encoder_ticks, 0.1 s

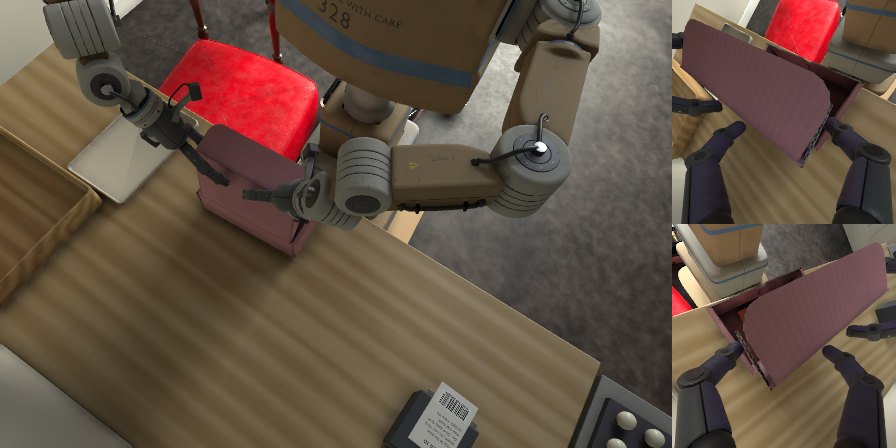R joints 99 36 -97 91 -65 32 93, 399 -144 186, -17 53 -83, 55 75 37, 92, tips 0 -55 146, 0 54 146. L joints 96 12 -92 78 -63 27 102, 402 -5 186, -18 -52 -83, -52 77 -37, 93, tips 0 55 146, 0 -54 147. Torso joints 509. Base. Camera 698 216 945, -37 -13 -92, -48 88 6
3172,2460,948,3081,1311,2414,3106,92,0,-55,146,0,54,146,3138,2186,998,2932,1331,2352,3209,93,0,55,146,0,-54,147,509,0,0,2048

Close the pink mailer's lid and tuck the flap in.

3146,2501,969,3155,1350,2371,3110,91,0,-53,146,0,54,147,3112,2222,1020,3015,1362,2294,3216,92,0,54,146,0,-54,147,509,0,0,2048
